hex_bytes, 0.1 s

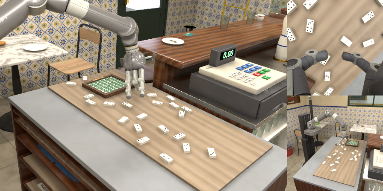R 26 601 1310, 26 96 -9, -14 -6 -99, 32, tips 0 -29 158, 30 124 157, 0 26 160, -30 124 157. Base. Camera 738, 3 44 90, 100 -7 0

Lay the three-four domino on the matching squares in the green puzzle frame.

87C71D8B67F5876803CA2800800800800800800800800800800800800800800800
